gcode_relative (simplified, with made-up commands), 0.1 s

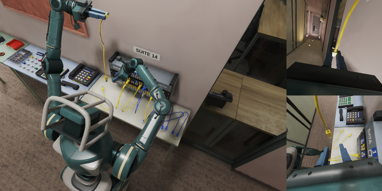R 467 111 1105, -20 64 -74, 96 27 -3, 34. L 465 126 1523, 25 -96 -12, 97 25 1, 14. Base. Camera -128 -345 1929, 54 23 -81, 44 -90 4

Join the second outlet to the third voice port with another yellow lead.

T1 G91 G1 X-1.1 Y7.0 Z-0.6 A0.3 B0.5 C2.0 S33.7
T2 G91 G1 X0.0 Y0.0 Z0.0 A0.0 B0.0 C0.0 S0.0
